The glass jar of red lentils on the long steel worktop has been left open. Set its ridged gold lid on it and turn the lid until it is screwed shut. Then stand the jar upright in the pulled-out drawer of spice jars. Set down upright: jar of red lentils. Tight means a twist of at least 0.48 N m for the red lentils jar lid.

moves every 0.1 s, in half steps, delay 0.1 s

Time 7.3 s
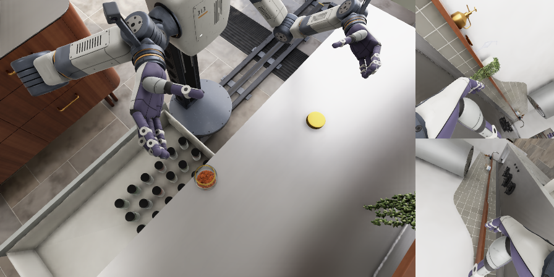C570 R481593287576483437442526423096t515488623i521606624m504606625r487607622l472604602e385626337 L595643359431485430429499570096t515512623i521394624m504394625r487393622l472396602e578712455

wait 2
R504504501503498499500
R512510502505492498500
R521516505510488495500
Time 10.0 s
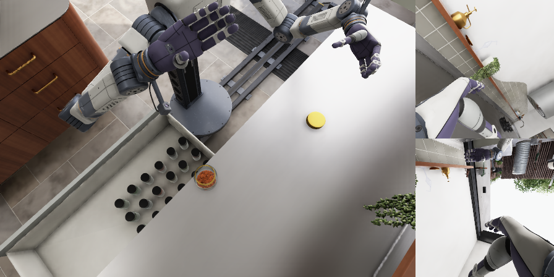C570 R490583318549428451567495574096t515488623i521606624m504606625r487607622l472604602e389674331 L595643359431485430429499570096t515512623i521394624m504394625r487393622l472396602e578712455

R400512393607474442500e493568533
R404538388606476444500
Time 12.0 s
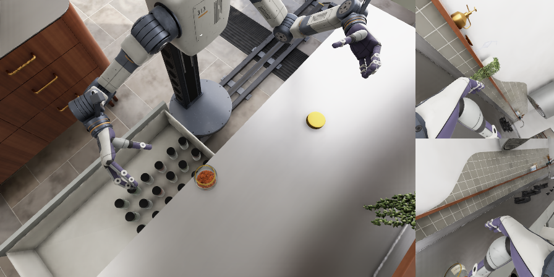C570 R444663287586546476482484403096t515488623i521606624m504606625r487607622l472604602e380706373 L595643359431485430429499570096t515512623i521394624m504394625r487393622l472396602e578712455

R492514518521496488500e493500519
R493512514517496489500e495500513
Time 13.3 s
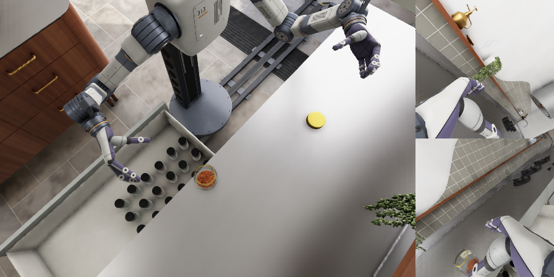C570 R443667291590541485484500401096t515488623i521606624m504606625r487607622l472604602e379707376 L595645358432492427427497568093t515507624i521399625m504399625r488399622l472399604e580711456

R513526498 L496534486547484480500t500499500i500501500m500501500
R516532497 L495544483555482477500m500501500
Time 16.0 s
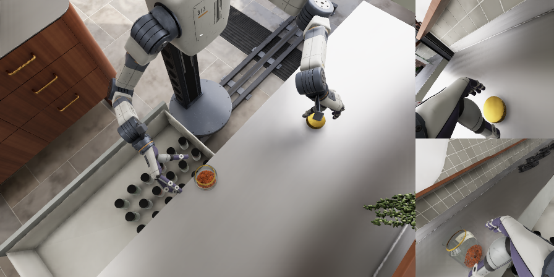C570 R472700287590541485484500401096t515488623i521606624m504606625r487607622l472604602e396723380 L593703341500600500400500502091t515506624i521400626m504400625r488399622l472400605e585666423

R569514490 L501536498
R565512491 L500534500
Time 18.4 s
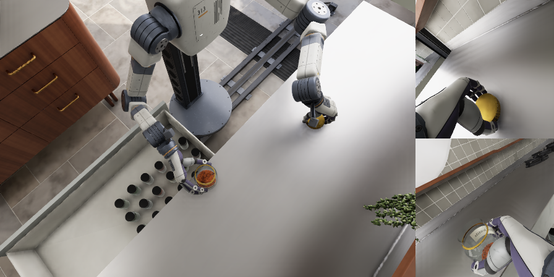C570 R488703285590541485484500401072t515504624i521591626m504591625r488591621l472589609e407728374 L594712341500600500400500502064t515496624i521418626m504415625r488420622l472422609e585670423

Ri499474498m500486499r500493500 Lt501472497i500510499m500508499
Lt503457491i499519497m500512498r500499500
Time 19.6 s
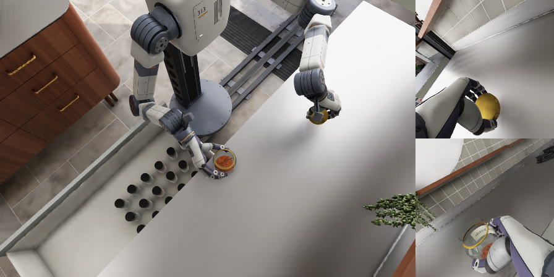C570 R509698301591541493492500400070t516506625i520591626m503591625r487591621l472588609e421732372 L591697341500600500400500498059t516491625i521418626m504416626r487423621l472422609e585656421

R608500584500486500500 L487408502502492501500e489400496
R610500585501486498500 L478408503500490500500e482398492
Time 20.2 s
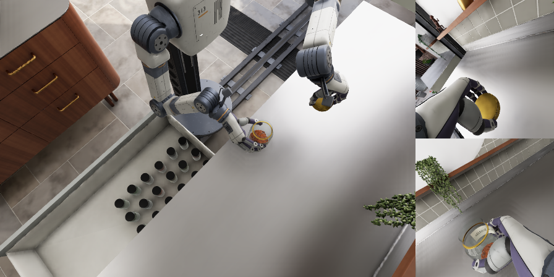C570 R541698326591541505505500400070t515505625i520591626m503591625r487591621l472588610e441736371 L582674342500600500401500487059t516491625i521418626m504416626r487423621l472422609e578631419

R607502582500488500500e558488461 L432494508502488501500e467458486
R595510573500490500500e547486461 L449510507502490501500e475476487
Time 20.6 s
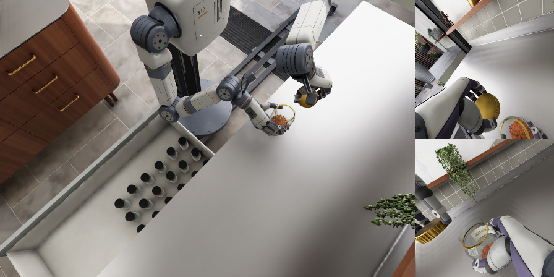C570 R561699341591541511512500401070t515505625i520591626m503591625r487591621l472588610e451734365 L570673344500600500402500479059t516491625i521418626m504416626r487423621l472422609e573625416

R526526522500496500500 L478532503499496502500
R509520510 L485530501t501455487
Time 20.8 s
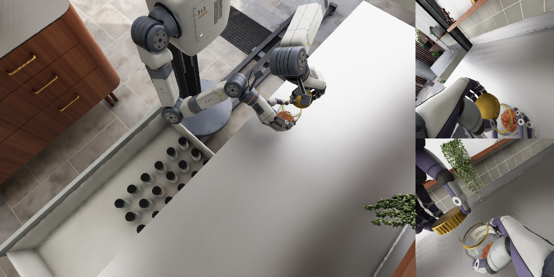C570 R565702344590541512513500401070t515505625i520591626m503591625r487591621l472588610e452733365 L567675344501600500402500478059t516491625i521418626m504416626r487423621l472422609e573627415

L489524500
L494516500
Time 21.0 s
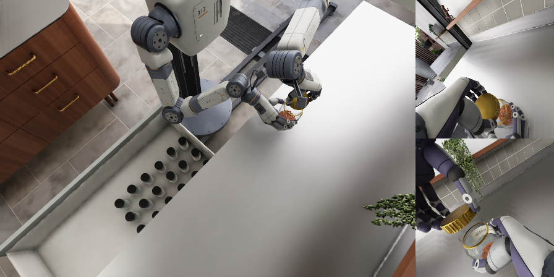C570 R566703345591540513514499401070t516505625i521591626m504591625r487591621l472588610e452734365 L566678344500600500403500477059t516490625i521418626m504416626r487423621l472422609e573628415

hold
hold
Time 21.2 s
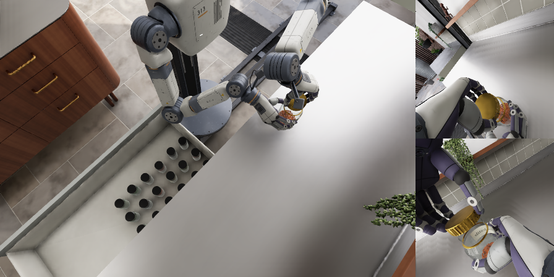C570 R566703346591540513514499401070t516505625i521591626m504591625r488591621l472588610e452734365 L565680344500600500403500477059t516490624i521418626m504416626r487423621l472422609e573629414

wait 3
L503500499
Rt500546490m501486499
hold
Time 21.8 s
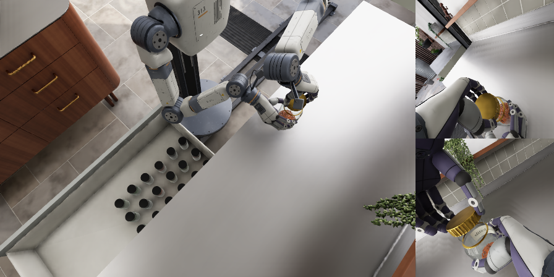C570 R566703346591540513514499401070t516505625i521591626m504591625r488591621l472588610e452734365 L566680344500600500403500477059t516490624i521418626m504416626r487423621l472422609e573629415

L501500498
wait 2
L499508497502500488500
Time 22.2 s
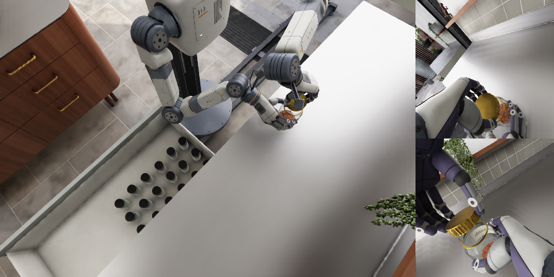C570 R566703345591540513514499401070t516505625i521591626m504591625r488591621l472588610e452734365 L566680344500600500403500477059t516490624i521418626m504416626r487423621l472422609e573629415

L497516497505500479500
L493520495506500477500
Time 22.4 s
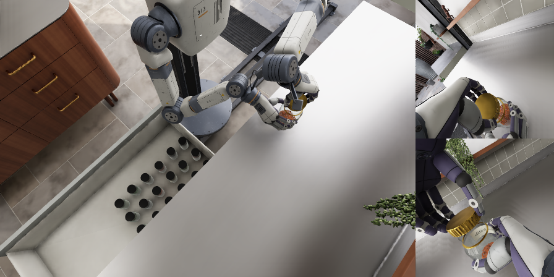C570 R566703346591540513514499401070t516505625i521591626m504591625r488591621l472588610e452734365 L566681344506600501403506477059t516490624i521418626m504416626r487423621l472422609e571629413

L495518496504500482500
L502514501503500491500
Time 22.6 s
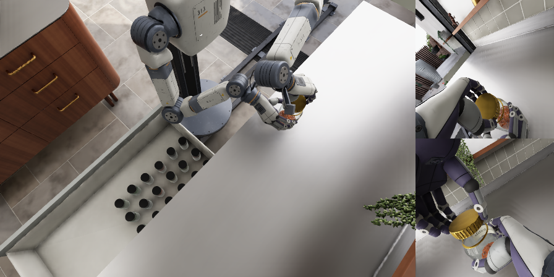C570 R566703345591540513514499401070t516505625i521591626m504591625r488591621l472588610e452734365 L565683344513599503404513477059t516490624i521418626m504416626r487423621l472422609e569629411

L509510503
L512508502498500506500
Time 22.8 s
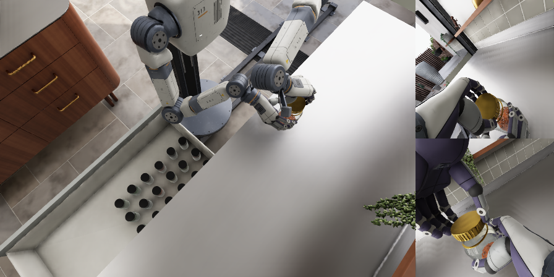C570 R566703345591540513514499401070t516505625i521591626m504591625r488591621l472588610e452734365 L566684344514599504404515477059t516490624i521418626m504416626r487423621l472422609e569630411

L510508501495500515500
L508510501495500520500
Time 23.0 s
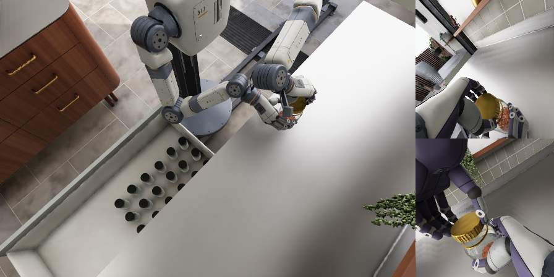C570 R566703345591540513514499401070t516505625i521591626m504591625r488591621l472588610e452734365 L567684344510599502403511477059t516491624i521418626m504417626r487423621l472422609e571630412

L506514500495500520500
L503516499497500514500
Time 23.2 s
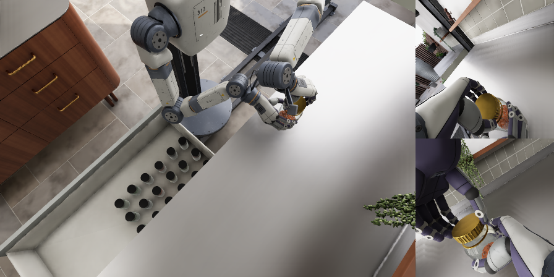C570 R566703345591540513514499401070t516505625i521591626m504591625r488591621l472588610e452734365 L567685344504600501403504477059t516491624i521418626m504416626r487423621l472422609e573632413

L500516500
L498512499
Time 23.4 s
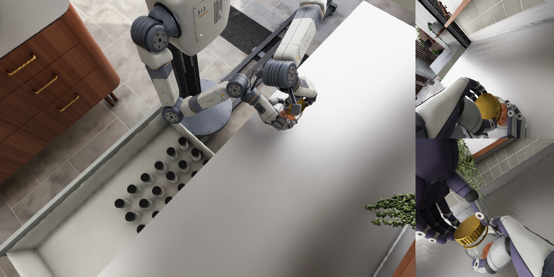C570 R566703345591540513514499401070t516505625i521591626m504591625r488591621l472588610e452734365 L567687344501600500403501477059t515491624i521418626m504416626r487423621l472422609e574633414

hold
hold
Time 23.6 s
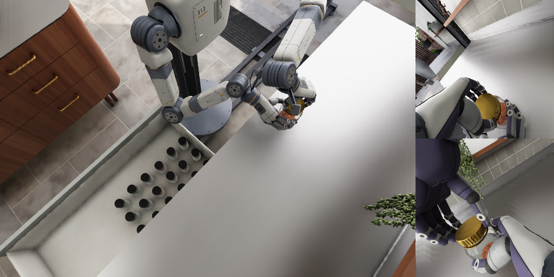C570 R566703346591540513514499401070t516505625i521591626m504591625r488591621l472588610e452734365 L567687344501600500403501477059t515491624i521418626m504416626r487423621l472422609e574633414

Rt499545490i500474498
hold
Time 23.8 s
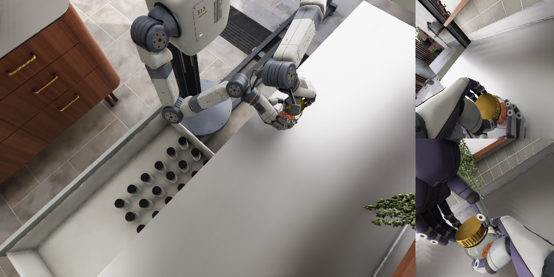C570 R566703345591540513514499401070t516505625i521591626m504591625r488591621l472588610e452734365 L567687344501600500403501477059t515491624i521418626m504416626r487423621l472422609e574633414

L501504498500510500500e502492505
L501504498500526500500e505472515
L499504497500550500500e517462531
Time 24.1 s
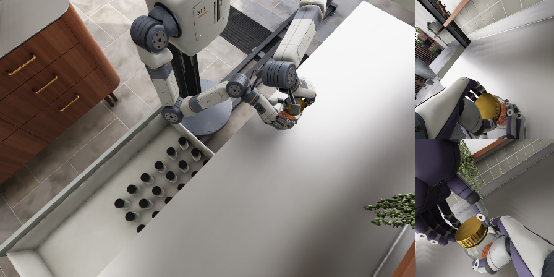C570 R566703345591540513514500401070t516505625i522591626m505591625r488591621l472588610e452734365 L567687344501600500402501481059t515491624i521418626m504416626r487423621l472422609e575631415

L499504497500572500500
L499504497502594501500
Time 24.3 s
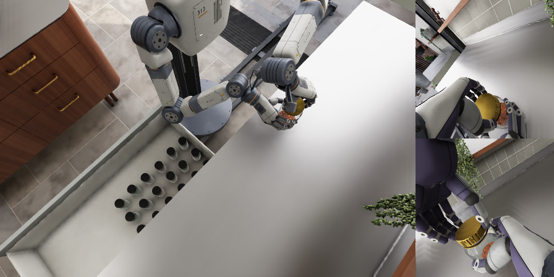C570 R566703345591540513514500401070t516505625i522591626m505591625r488591621l472588610e452734365 L566687344501600499400501498059t515491624i521418626m504416626r487423621l472422609e577627419

L499504497502610501500
L496504499500618500500
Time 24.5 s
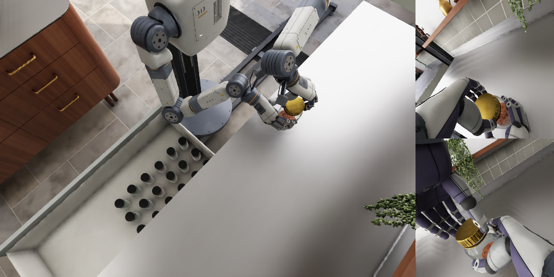C570 R566703345591540513514500401070t516505625i522591626m505591625r488591621l472588610e452734365 L566687344501600500405501530059t515491624i521418626m504417626r487423621l472422609e583627426

L496504501500622500500
L497504501500620500500e560532584
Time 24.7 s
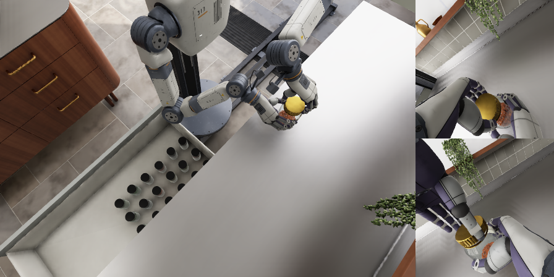C570 R566703345591540513514500401070t516505625i522591626m505591625r488591621l472588610e452734365 L566687344501600500423501564059t515491624i521418626m504417626r487423621l472422609e590630434

L497504501499616502500
L497502501497610501500
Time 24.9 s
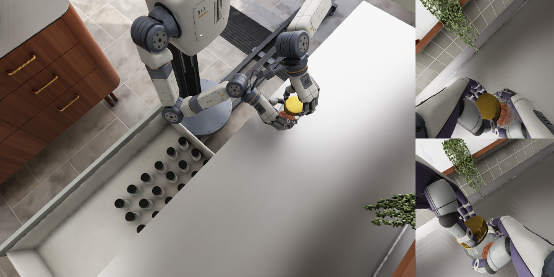C570 R566703345591541513514500401070t516505625i522591626m505591625r488591621l472588610e452733365 L565687344501600500454500589059t516491624i521418626m504417626r487423621l472422609e595633441

L497502501497604501500
L500502500499600502500
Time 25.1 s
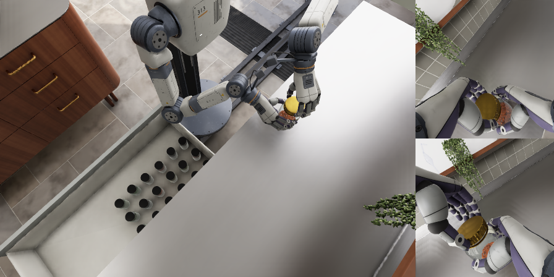C570 R566703345591541513514500401070t516505625i522591626m505591625r488591621l472588610e452733365 L565687345501600499487501599059t515491624i521418626m504417626r487423621l472422609e598637445

L500502500499596502500e507544498
L500502500500594500500
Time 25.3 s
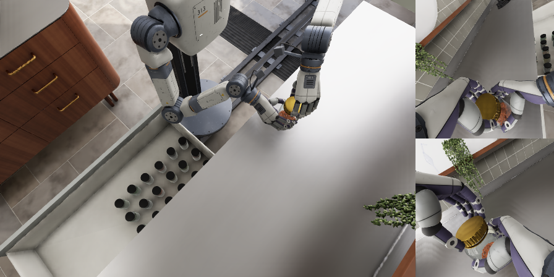C570 R566703345591541513514500401070t516505625i522591626m505591625r488591621l472588610e452733365 L565688345500600500520500598059t516491624i521418626m504417626r487423621l472422609e599642446

L500502500500594500500e492542470
L500502500500598500500
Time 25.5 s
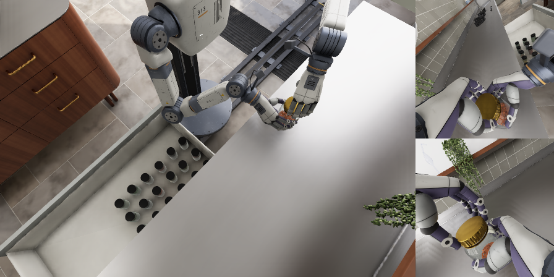C570 R566703345591541513514500401070t516505625i522591626m505591625r488591621l472588610e452734365 L565688345500600500549500587059t516491624i521418626m504417626r487423621l472422609e598646443

L500502500499602502500
L500502500499600502500
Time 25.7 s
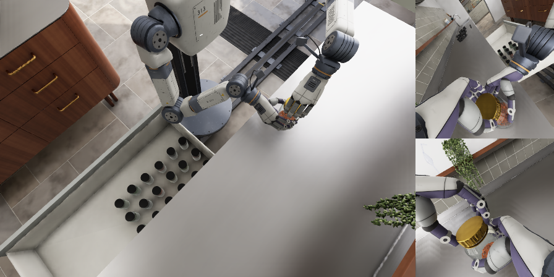C570 R566703345591541512514500401070t516506625i522591626m505591625r488591621l472588610e452734365 L565688346500600499574500568059t516491624i521418626m504417626r487423621l472422609e596650438

Re497502501 L500502500502592501500t499455487m501516496e455508423
L497502501502578501500
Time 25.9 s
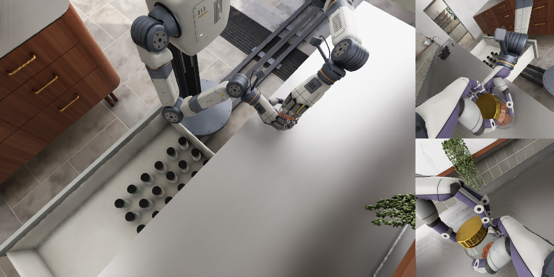C570 R566703345591541512514499401070t516505625i522591626m505591625r488591621l472588610e452734365 L566688345499600499591501541058t520491624i520418626m503417626r487425621l472422609e592652431

L499500504502568501500t493455487r501505500
L499500504500560500500
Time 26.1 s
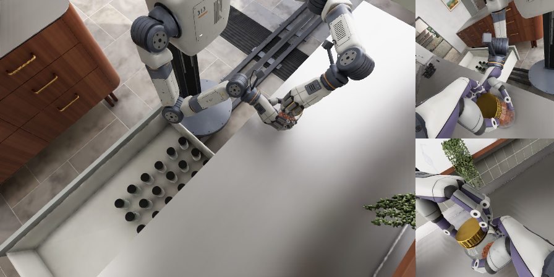C570 R566703345591541511513499401070t516505625i521590626m505591625r488590621l472588610e452734366 L565688345499600500598501519058t523491624i519418625m503418625r487426621l472422609e588651425

L499500504500552500500t489455487r501502500
L499500504500542500500t487455487r501498500
